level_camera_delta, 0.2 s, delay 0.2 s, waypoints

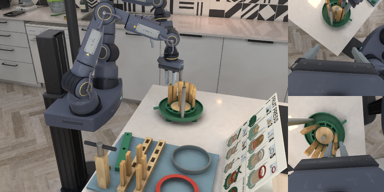R 121 629 1255, 0 100 0, -85 0 53, 22. L 99 514 1475, 10 91 -39, -97 -1 -26, 110. Base. Camera 789, -1 49 87, 100 1 0

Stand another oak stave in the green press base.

R482480445500499500500 L500500500500499500500 B500501500
